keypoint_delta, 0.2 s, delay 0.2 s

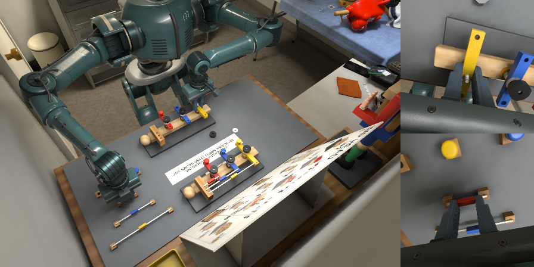R -219 798 327, 0 100 0, 83 0 56, 25. L 6 750 684, 1 100 0, -82 0 -57, 15. Base. Camera 1699, 2 80 59, 100 -2 0

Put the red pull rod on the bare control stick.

R500501500521500513480500486 L500501500484500489517500511 B500500500
